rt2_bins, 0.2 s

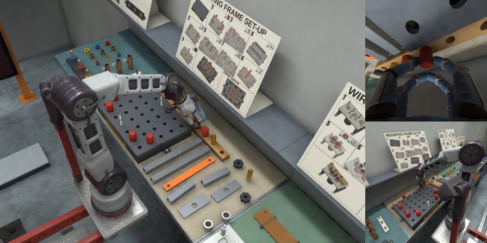R 750 -34 68, 46 -27 -85, 50 86 0, 23, tips 18 -19 146, 18 20 147, -18 6 142, -18 -4 142. Base. Camera 86 -825 1161, 40 55 -73, 81 -59 0

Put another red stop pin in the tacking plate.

0 128 128 137 128 128 128 239 128 128 129 128 129 129 128 128 128 128 127 129 128 128 128
